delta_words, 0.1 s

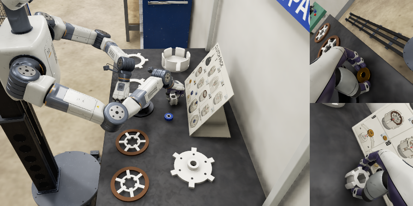R 108 908 1042, 0 100 0, 78 0 63, 43, tips 15 19 124, 23 77 125, 6 77 125, -10 40 65, -21 39 58. L -174 924 989, 0 100 0, 23 0 97, 31, tips 15 -25 124, 23 -71 125, 6 -71 125, -10 -40 65, -21 -39 58. Base. Camera 939, 1 67 74, 100 -1 0

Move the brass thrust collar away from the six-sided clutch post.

R up 3 close 16t503533489i499482496m499483494r500500497l501501497 L up 3 close 16t503470489i498515495m499516493r500500497l501500498 B500500500
